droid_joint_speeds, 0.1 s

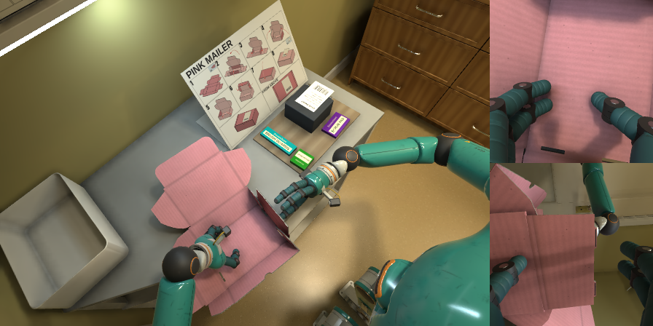R joints 49 46 -37 115 122 -29 -70, 430 44 115, 9 100 1, 1 -1 100, 102, tips 0 -59 146, 12 61 147, -12 60 147. L joints 61 71 -33 111 90 -74 44, 487 202 22, 7 -42 -90, -100 2 -9, 43, tips 0 30 145, 12 -30 146, -12 -28 147. Torso joints 387. Base. Camera 291 210 792, 40 -25 -88, -68 -73 -10

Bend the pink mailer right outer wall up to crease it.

[-0.25, 0.39, 0.09, 0.31, -0.05, -0.01, 0.11, 0.18, 0.000, -0.012, 0.001, 0.000, 0.000, 0.000, 0.000, 0.000, 0.000, 0.00, 0.02, 0.01, 0.01, 0.01, 0.00, 0.00, 0.56, 0.000, 0.000, 0.000, 0.000, 0.000, 0.000, 0.000, 0.000, 0.000, -0.005, 0.000, 0.000, 0.00]
